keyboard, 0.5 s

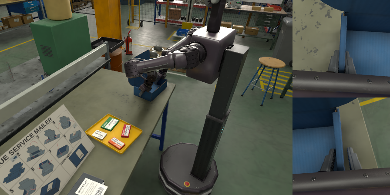R 116 860 1455, -29 93 21, 55 -1 84, 28. L -17 850 1249, -37 90 23, 57 3 82, 10. Base. Camera 1742, 2 58 82, 100 -3 0

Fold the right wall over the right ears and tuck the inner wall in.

R> r30 L> w1 x1
